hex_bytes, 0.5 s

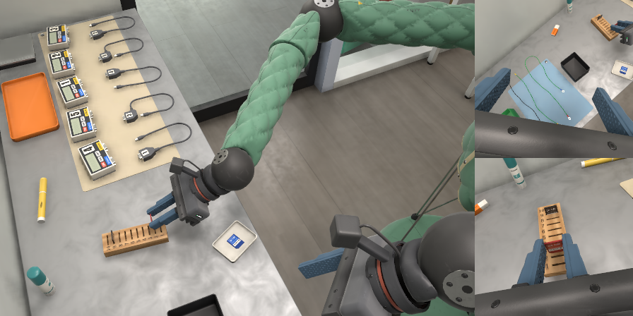R -178 824 476, -81 54 -22, -27 0 96, 23. L 70 520 183, -68 73 7, 42 30 86, 110. Camera 892, 0 79 61, 100 0 0

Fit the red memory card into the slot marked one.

74E7F37C8800800800FFF7FF7FF800800800800000
